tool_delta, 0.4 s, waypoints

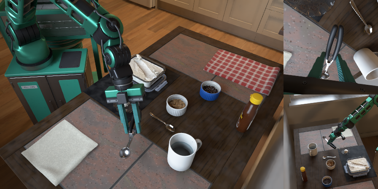R -32 675 493, 17 90 -40, 96 -24 -14, 35. Camera 1506, 0 71 71, 100 0 0

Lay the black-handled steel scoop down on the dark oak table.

R477475546515501465490
